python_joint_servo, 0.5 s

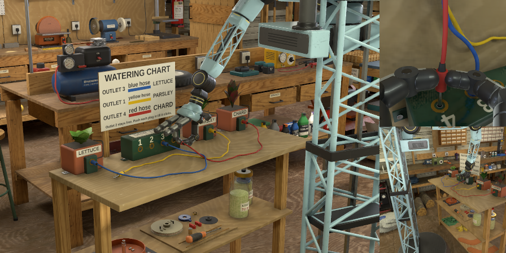R joints 5 86 33 95 -30 12 -78, 578 344 42, -15 45 -88, -29 84 47, 6, tips 0 -17 157, 30 126 155, 0 12 159, -30 126 155. Torso joints 892. Base. Camera -1471 1230 735, 88 -40 -27, -41 -91 0
arm.servo_j([0.095, 1.493, 0.569, 1.654, -0.528, 0.208, -1.368])
arm.gripper.move(0.006)
arm.move_thumb(0.000, -0.017, 0.157)
arm.move_index(0.030, 0.126, 0.155)
arm.move_middle(0.000, 0.012, 0.159)
arm.move_ring(-0.030, 0.126, 0.155)
torso.move(0.892)
base.move(0.000, 0.000, 0.000)

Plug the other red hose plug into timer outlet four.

arm.servo_j([0.095, 1.498, 0.577, 1.634, -0.528, 0.225, -1.372])
arm.gripper.move(0.000)
arm.move_thumb(0.000, 0.001, 0.145)
arm.move_index(0.030, 0.127, 0.155)
arm.move_middle(0.000, -0.019, 0.136)
